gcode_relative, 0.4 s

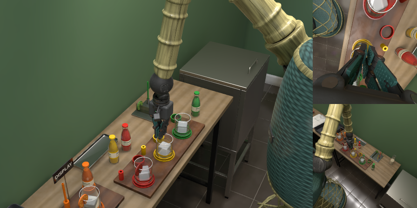R 553 -249 1004, 1 0 -100, 91 -41 1, 4. Base. Camera 463 911 1946, 8 -82 -57, -100 -9 0

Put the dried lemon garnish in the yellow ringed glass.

G91 G1 X-0.4 Y1.3 Z-3.9 A0.1 B0.1 C-0.2 S0.2
